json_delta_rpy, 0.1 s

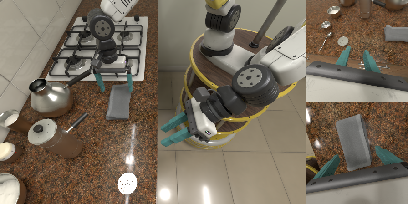R 671 -255 360, 13 13 -98, 71 -71 0, 110. L 694 54 436, 63 -37 -68, -69 -68 -26, 40. Camera 830 151 881, -36 -40 -84, -72 69 -2

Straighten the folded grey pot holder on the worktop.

{"right": {"position": {"x": 17.6, "y": 12.1, "z": 0.7}, "rotation": {"roll": 1.9, "pitch": -1.8, "yaw": -0.1}, "grip": 0.63}, "left": {"position": {"x": 0.0, "y": -0.1, "z": 0.0}}}
